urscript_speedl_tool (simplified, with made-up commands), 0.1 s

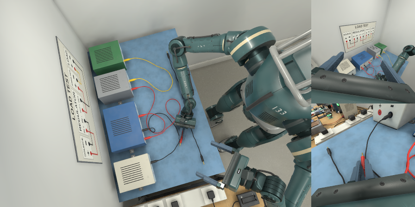R 83 1273 168, -19 57 -80, -98 -2 21, 11. L 135 795 30, -85 30 43, 50 18 85, 110. Base. Camera 1291, -5 96 28, 100 5 0

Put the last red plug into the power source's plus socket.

right: speedl(in_tool([0.039, 0.006, -0.014, -0.16, 0.01, 0.13]), a=5)
right: rq_move(255)
left: speedl(in_tool([0.000, 0.000, 0.000, 0.00, 0.00, 0.00]), a=5)
left: rq_move(0)
set_base([0.000, 0.000, 0.00])
